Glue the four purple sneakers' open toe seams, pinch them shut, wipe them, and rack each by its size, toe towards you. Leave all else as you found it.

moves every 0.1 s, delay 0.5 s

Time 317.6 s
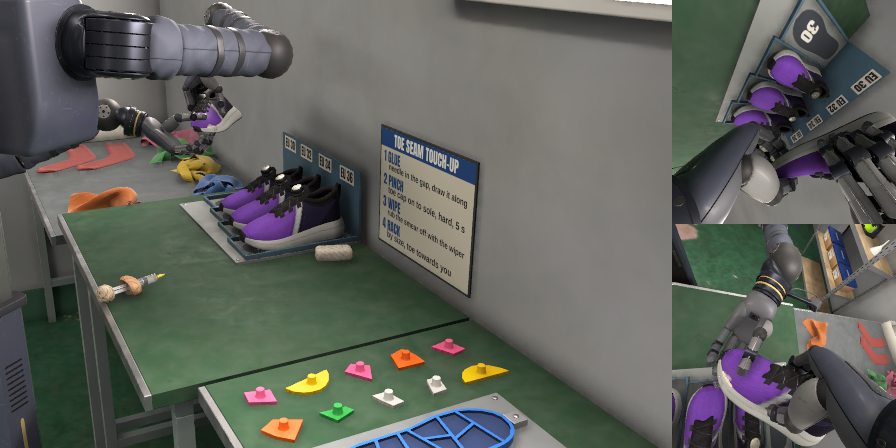C520 R426592700534594494408535516030t516518624i522565625m504562626r488563620l473584609e467548633 L425595683593464505464407506027t516473623i520431626m503431625r488436621l472434609e301613653

R500500500t499516497i500491498m501492497r500499500
Rt501500500i501500500m500499500r500499500 Lt499473490
Rt500498500i500501500m500501500r500501500l500502500 Lt499470490i500522493m501516495l500502500
Rt500498499i500502499m500502499r500503500l500503500 Lm501516495l500503500
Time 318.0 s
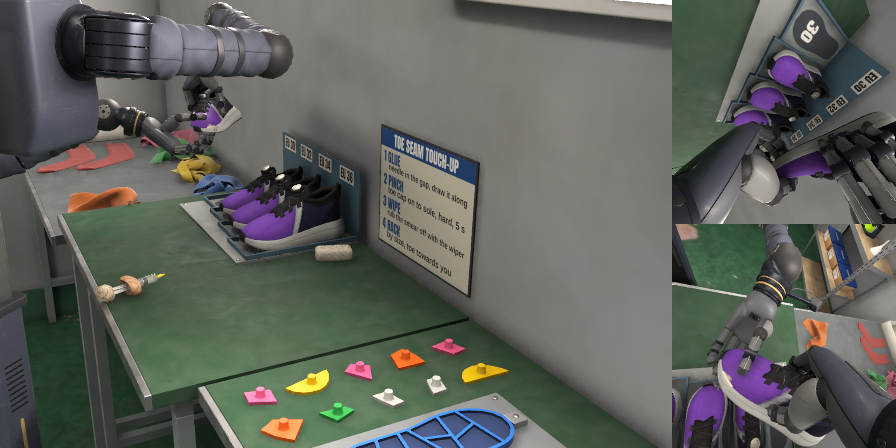C520 R426592700534594494408535516030t516519624i521565625m504562626r488563620l473584609e467548633 L425595683593464505464407506027t516473623i520431626m504431625r488436621l472434609e301613653

Rt499498500i499503500m500503499r500504500l500504500
Rt499495500i500509500m500511499r500510500l500506498 Lt498474491i500519494m501513495r500503499l500502500
Rt499488500i500518500m500519498r500518500l500512495 Lt499471489i500520493m501514495r500504499
Rt499481499i500528498m501528497r500524501l500513494
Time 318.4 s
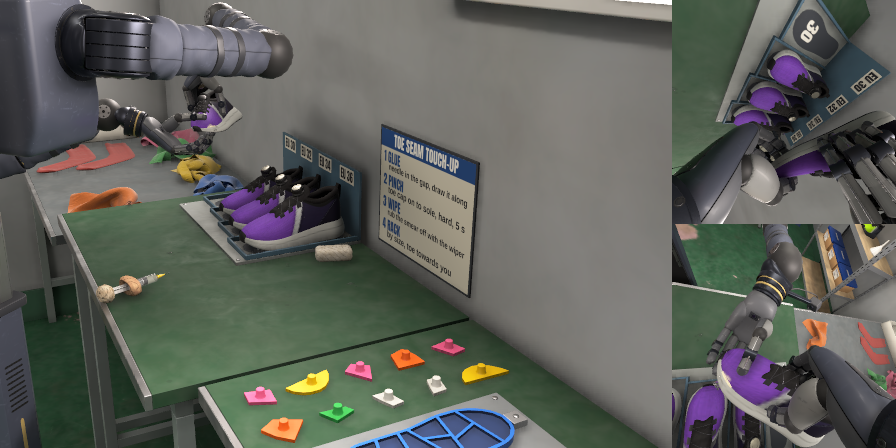C520 R426592700534594494408534516034t517516624i521566626m504563627r488563621l473584609e467548633 L425595683593464505464407506025t516472623i520432626m504432625r488437621l472434609e301613653

Rt499486500i500521499m500519499r500519500
Rt500495500i500509500m500511500r500512500l499509496
Ri500499501m500502501l499504498
Rt500503500l499501500
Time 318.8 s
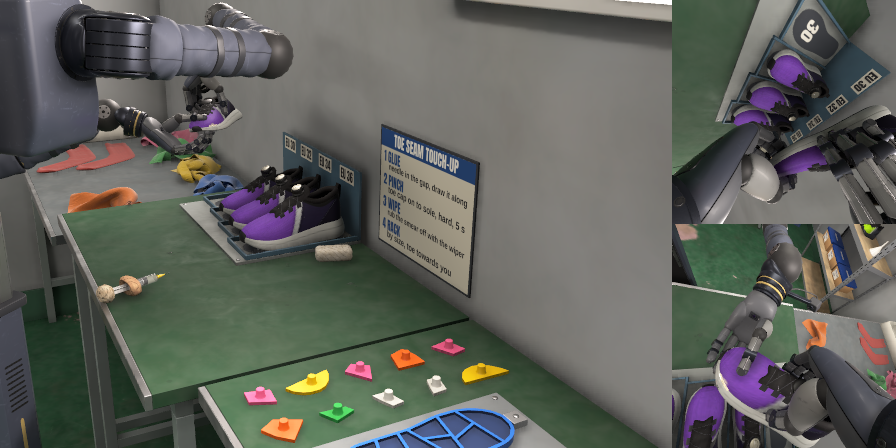C520 R426592700534594494407534516046t516512624i521574626m504572626r488571621l473590609e467548633 L425595683593464505464407506021t516471624i521434625m504435625r488439621l472438609e301613653

Rl500498501
Rl500496502
Rr500501500l500495502 Lt498474490m500512494
Rl500496502
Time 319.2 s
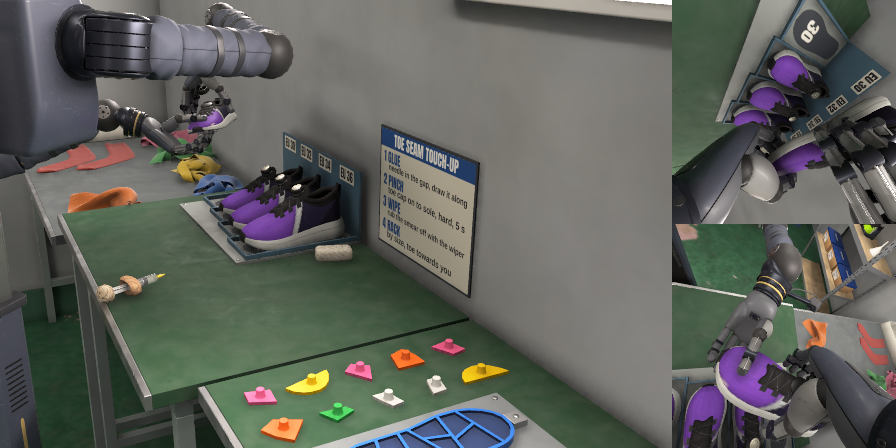C520 R426592700534594494407534516084t515497624i521597625m504595625r488594622l472603603e467548633 L425595683593464505464407506019t516469623i522434625m504436625r488440621l472438609e301613653

hold
R499498500l500499501
R498494500l500498501
R495487500
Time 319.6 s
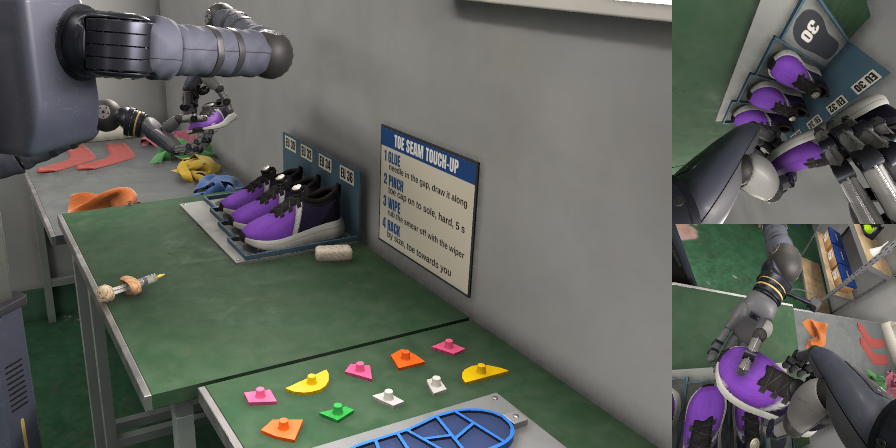C520 R426592700534594494407534516081t515499624i521595626m504595626r488595622l472601604e467548633 L425595683593464505464407506018t516468623i522435625m504436625r488440621l472438609e301613653

R493481501
R490475502e495484507
R489470502
R489469501 Lt497475490m501512494
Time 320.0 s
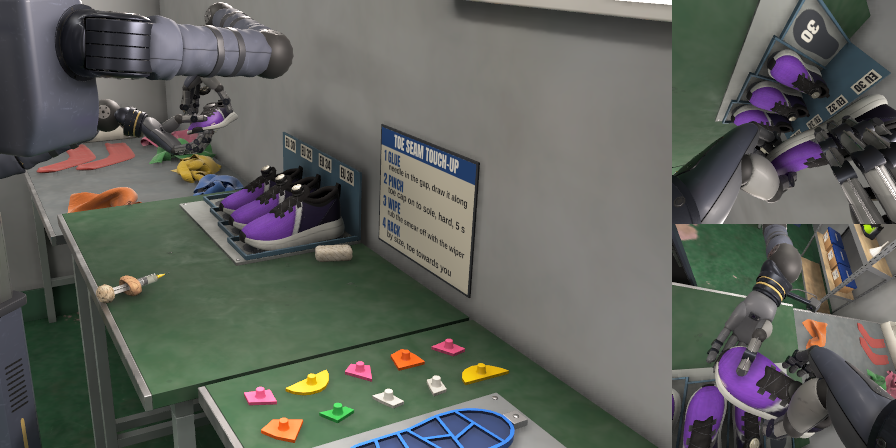C520 R426592700534594494407534516081t515499624i521595626m504595626r488595622l472597606e467548633 L425595683593464505464407506017t516468623i522435625m504437625r488440621l472438609e301613653

R490472501
R492479501
R495485501
R497491500
